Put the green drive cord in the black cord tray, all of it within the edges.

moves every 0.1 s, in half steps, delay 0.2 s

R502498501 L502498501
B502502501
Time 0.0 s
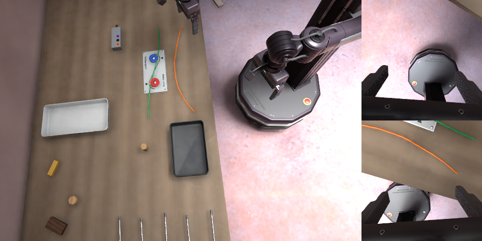C571 R491698418500600500453500588110e568648459 L555698348500600500453500588110e641652377

B508506505
B516512509
B524518513
B530524518
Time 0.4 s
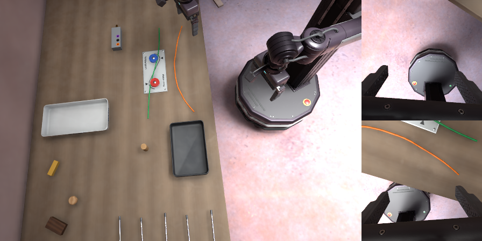C571 R490698415500600500452500588110e567648457 L555698346500600500453500588110e640652375

B536529521
B541533524
B544536526
B546537527
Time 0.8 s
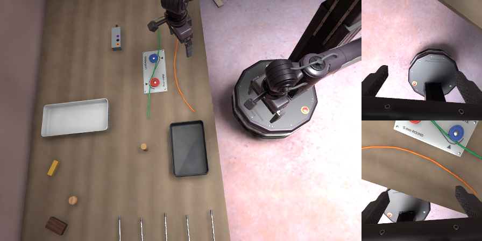C571 R483698389500600500447500585110e559648439 L552698324500600500448500585110e636652361

B547538528
B547538528
B546537527
B543535525
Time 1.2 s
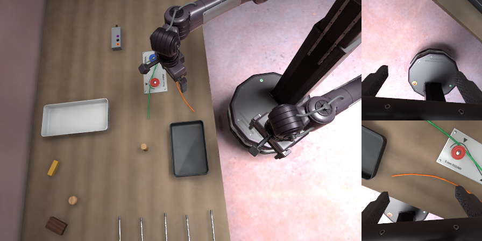C571 R477698352500600500440500580110e549648409 L552698293500600500440500580110e632652337

B539531523
B534527520
B528522516
B521517512
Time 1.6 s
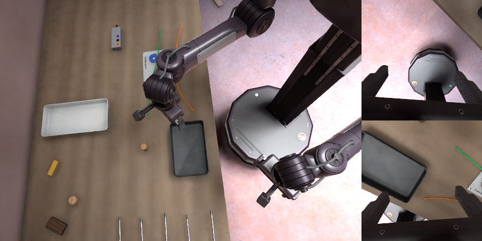C571 R475698318500600501434500575110e542648380 L554699265500600500435500576110e631652315

B514511508
B506505504
hold
hold
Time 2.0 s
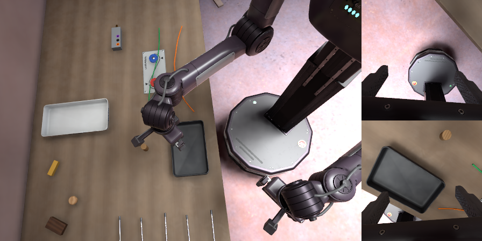C571 R475698303500600501432499573110e539648364 L555698253500600500432500573110e630652304

hold
hold
hold
hold
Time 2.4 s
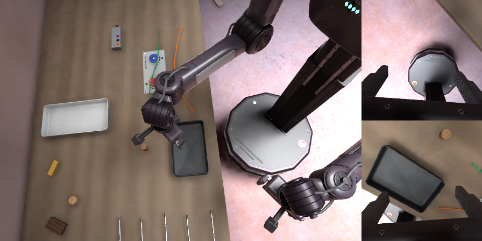C571 R475698305500600500432500573110e539648364 L555698254500600500432500573110e630652303

hold
hold
hold
R500500514500506500460
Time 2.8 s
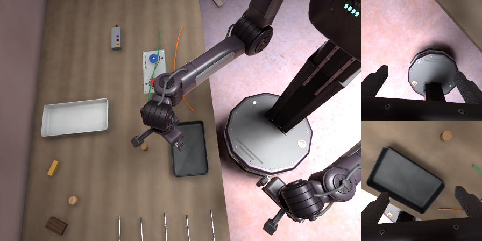C571 R474698304500600500432500573110e539648364 L555698253500600500432500573110e630652303

R496504527500514500460
R494508543500524500460
R492510556500530500500
R491510565500534500460
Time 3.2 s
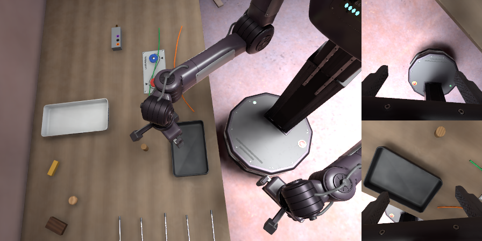C571 R474699308500600500438500578107e540649365 L555698253500600500432500573110e630652303

R490512569500536500460
R490512569500536500460
R490512569502536501460
R490512569502538501500
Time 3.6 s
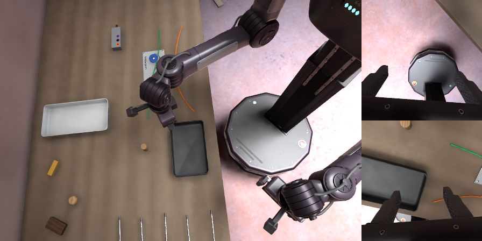C571 R471702322500600500461500592070e544651371 L555698254500600500432500573110e630652303

R490512569500538500500
R490512569499536502500
R490512569500536500500
R492512570500536500500
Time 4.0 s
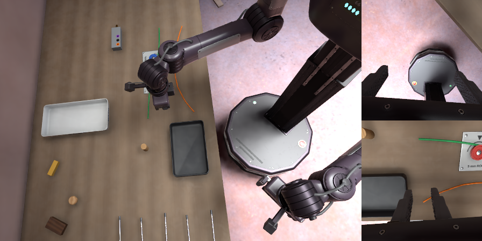C571 R469705336500600500485500599030e548652376 L555698254500600500432500573110e630652303

R491512567502538501500
R491512567502538501500
R490512569500536500500
R490514569500536500500
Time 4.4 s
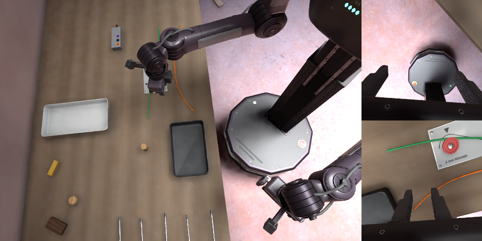C571 R466708353500600500518500598030e552652380 L555698254500600500432500573110e630652303

R490512569500536500500
R490510569502536501500
R491512567502538501500
R490512569500538500500
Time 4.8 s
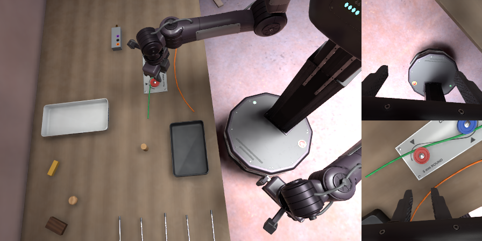C571 R463711368500600500544500590030e553652381 L555698254500600500432500573110e630652303

R490512569500536500500
R490512569502536501500
R491512567502538501500
R490510569500538500500
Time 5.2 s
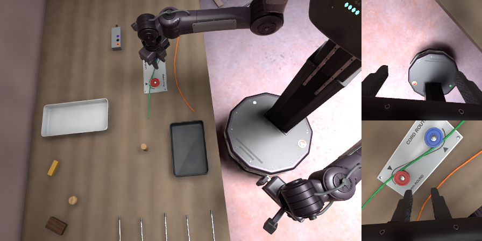C571 R461714384500600500568500573030e551652382 L555698254500600500432500573110e630652303

R490510569500536500500
R491510567502536501500
R491512567502536501500
R490514566500536500500
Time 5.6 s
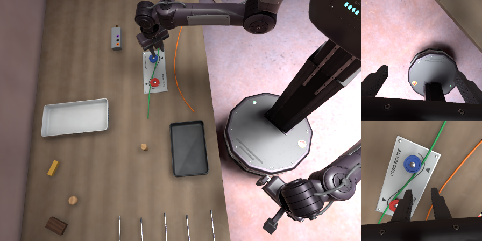C571 R458717399501600500586500551030e547652383 L555698254500600500432500573110e630652303

R492516563500536500500
R494524557502536501500
R494532550502534501500
R496540541502530501500
